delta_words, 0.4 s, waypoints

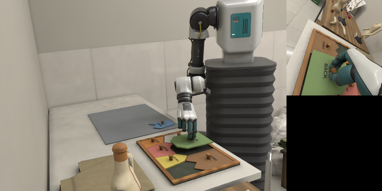R 163 427 939, -6 100 -5, 0 -5 -100, 7, tips 15 36 124, 24 58 125, 6 58 125, -10 41 60, -22 40 54. Base. Camera 483, -2 25 97, 100 8 0

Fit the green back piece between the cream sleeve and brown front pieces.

R left 1 down 10 away 1 tipnear 1 close 7t500505498i500497499m500498499r500500500l500500500 B500500500
